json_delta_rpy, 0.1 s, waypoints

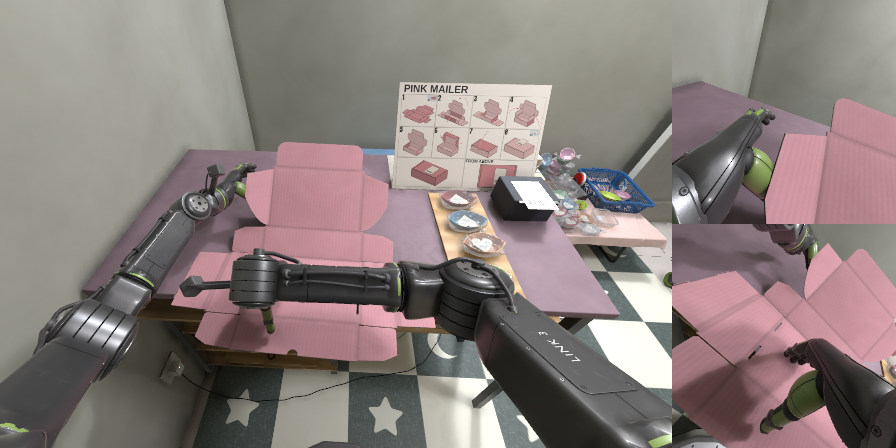R 389 151 822, -8 -1 -100, 99 11 -8, 96, tips 15 -10 124, 22 104 125, 3 102 126, -13 105 121, -28 103 103. L 707 232 869, 43 -74 -52, -89 -43 -12, 96, tips 12 33 109, 21 -130 107, 4 -130 108, -13 -131 104, -31 -125 83. Base. Head 3 46. Camera 75 6 1369, 71 3 -70, 5 -100 0

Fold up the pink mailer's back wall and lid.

{"right": {"position": {"x": -2.6, "y": -2.3, "z": -13.5}, "rotation": {"roll": -0.1, "pitch": 2.9, "yaw": 0.4}, "thumb": {"thumb_x": 0.0, "thumb_y": 0.0, "thumb_z": -0.3}, "index": {"index_x": -0.9, "index_y": 0.2, "index_z": 0.6}, "middle": {"middle_x": 2.4, "middle_y": 4.9, "middle_z": 1.4}, "ring": {"ring_x": 0.0, "ring_y": -0.1, "ring_z": 0.0}, "little": {"little_x": 0.0, "little_y": 0.2, "little_z": 0.3}}, "left": {"position": {"x": -11.6, "y": -14.8, "z": 6.3}, "rotation": {"roll": -1.5, "pitch": 1.2, "yaw": -4.2}, "thumb": {"thumb_x": 3.9, "thumb_y": 4.5, "thumb_z": -3.4}, "index": {"index_x": 0.0, "index_y": 0.1, "index_z": 0.1}, "middle": {"middle_x": 0.0, "middle_y": -0.1, "middle_z": -0.1}, "ring": {"ring_x": 0.1, "ring_y": 0.3, "ring_z": 0.3}, "little": {"little_x": 0.1, "little_y": -0.7, "little_z": 0.4}}, "base": {"forward": -0.1, "left": 0.1, "turn_left": -0.1}, "head": {"pan": 0.3, "tilt": 0.1}}
